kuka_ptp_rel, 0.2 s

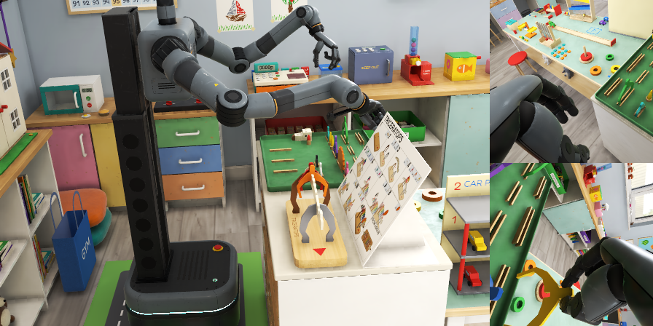R joints 44 51 -36 80 73 -44 -58, 752 -269 157, 55 -17 -82, 35 93 5, 1, tips 16 34 123, 25 58 124, 6 44 69, -13 40 61. L joints 39 37 0 91 60 -97 7, 633 275 255, -22 -24 -95, -92 36 12, 42, tips 17 -17 124, 26 -76 125, 6 -76 124, -13 -40 66. Torso joints 636. Base. Camera 344 -1961 814, -2 92 -40, 100 0 -6

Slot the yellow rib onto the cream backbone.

R: PTP_REL {A1 0.41, A2 0.39, A3 0.24, A4 0.45, A5 0.10, A6 -0.68, A7 0.45}
R: GRIP(0.0)
R: SET_index({index_x 0.0, index_y -1.1, index_z -0.1})
R: SET_middle({middle_x 0.0, middle_y 0.0, middle_z -1.4})
R: SET_ring({ring_x 0.0, ring_y 0.5, ring_z -1.6})
L: GRIP(42.2)
